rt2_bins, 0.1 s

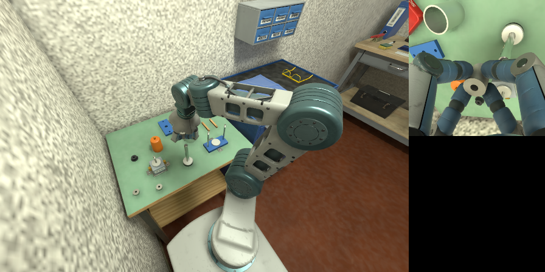R 461 -9 1037, 34 2 -94, -48 86 -16, 21, tips 0 -19 156, 20 0 157, 0 21 156, -20 0 157. Base. Camera 10 126 1533, 59 -31 -74, -46 -89 0

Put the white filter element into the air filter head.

0 130 149 128 127 128 137 245 128 128 128 128 128 128 128 128 128 128 128 128 128 128 128
